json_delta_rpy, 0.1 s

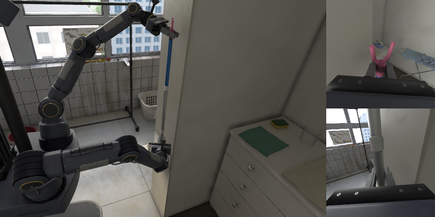R 637 162 839, 27 96 -8, 96 -27 0, 20. L 644 133 1472, 68 -68 -28, -71 -71 0, 21. Base. Camera 344 -795 1715, 24 80 -55, 97 -24 7

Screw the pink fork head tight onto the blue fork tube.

{"right": {"position": {"x": 2.0, "y": -0.9, "z": -0.1}, "rotation": {"roll": 0.0, "pitch": 0.0, "yaw": -6.8}, "grip": 0.29}, "left": {"position": {"x": 0.6, "y": 1.8, "z": -0.3}, "rotation": {"roll": 0.1, "pitch": 0.0, "yaw": 5.6}, "grip": 0.31}}
